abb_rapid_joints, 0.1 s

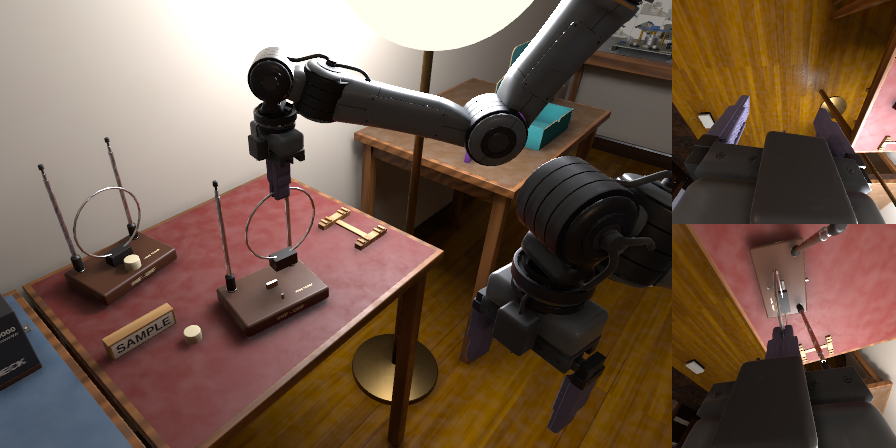R joints 19 14 32 86 0 -108 -39, 457 -552 256, 0 -3 -100, 5 -100 3, 4. L joints 24 -9 -41 89 23 -114 20, 462 -37 280, 0 0 -100, 0 -100 0, 94. Torso joints 772. Base. Camera 804 123 698, -47 -68 -56, -82 57 0
T_ROB_R: MoveAbsJ [18.7,14.3,32.5,85.9,0.4,-108.2,-38.5], vmax, fine, tool0;
T_ROB_R: g_MoveTo 3.9;
T_ROB_L: MoveAbsJ [23.6,-8.7,-40.7,88.8,22.5,-113.9,19.9], vmax, fine, tool0;
T_ROB_L: g_MoveTo 94.0;
Set_torso [771.6];
Set_base [0.0,0.0,0.0];

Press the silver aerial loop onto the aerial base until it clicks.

T_ROB_R: MoveAbsJ [23.0,15.8,31.6,77.7,0.6,-105.1,-37.8], vmax, fine, tool0;
T_ROB_R: g_MoveTo 0.0;
T_ROB_L: MoveAbsJ [23.5,-8.6,-40.7,88.9,22.5,-114.0,19.9], vmax, fine, tool0;
Set_base [0.0,0.1,0.0];
